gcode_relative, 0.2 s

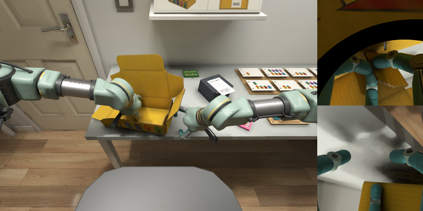R 466 -106 35, 48 26 -84, -25 96 15, 66, tips 0 -39 141, 34 20 141, -33 31 142. L 541 109 31, 50 -5 -86, 6 100 -3, 2, tips 0 13 134, 2 -4 129, -9 -2 129. Base. Head 0 47. Camera 105 0 529, 68 0 -73, 0 -100 0

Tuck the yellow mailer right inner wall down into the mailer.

T1 G91 G1 X-1.7 Y-9.2 Z1.4 A0.0 B0.0 C0.0 S68.0
T1 M100 (middle) 0.1 -3.5 -0.3
T2 G91 G1 X0.0 Y0.0 Z0.0 A0.0 B0.0 C0.0 S11.0
